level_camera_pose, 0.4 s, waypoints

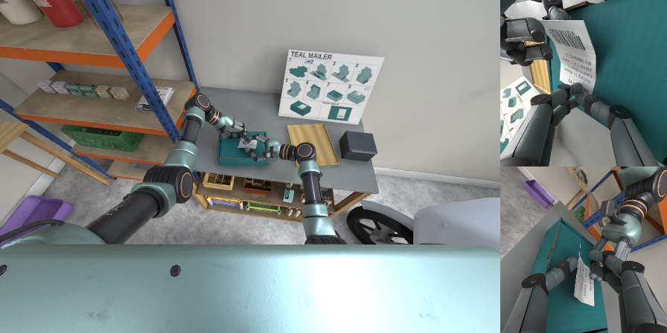R -9 578 431, -87 30 39, 0 -79 62, 15, tips 0 -16 145, 12 16 146, -12 16 146. L -35 610 511, 65 76 4, -76 66 -2, 0, tips 0 -4 141, 12 -10 148, -12 -10 148. Base. Head 0 60. Camera 688, 0 87 50, 100 0 0
R498644358413530539500421562015t500500500i500500500m500500500 L491652378565576504424566498000t500500500i500500500m500500500 B500500500 E500500

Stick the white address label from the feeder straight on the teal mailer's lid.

R498645358413530539500421562016i500501500 L493652378564577502423564497000t500504502i500507498m500510497
